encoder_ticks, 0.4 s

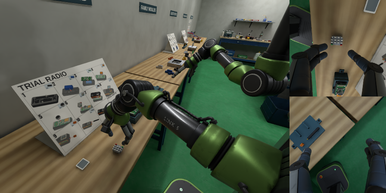R joints 36 -11 117 45 -90 73, 452 -378 153, 43 -18 -88, -39 -92 0, 126, tips 0 -75 146, 12 74 147, -12 74 147. L joints -4 -24 118 -19 -55 -149, 381 226 76, 4 -1 -100, 94 35 4, 48, tips 0 33 146, 12 -32 147, -12 -32 147. Torso joints 779. Base. Camera 83 425 478, 56 -64 -52, -73 -68 6
2462,1925,3374,2562,1029,2874,126,0,-75,146,12,74,147,-12,74,147,1997,1772,3389,1830,1419,353,48,0,33,146,12,-32,147,-12,-32,147,779,0,0,2048

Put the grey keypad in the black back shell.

2462,1925,3373,2562,1029,2874,126,0,-75,146,12,74,147,-12,74,147,2017,1779,3355,1838,1426,336,49,0,33,146,12,-32,147,-12,-32,147,779,0,0,2048
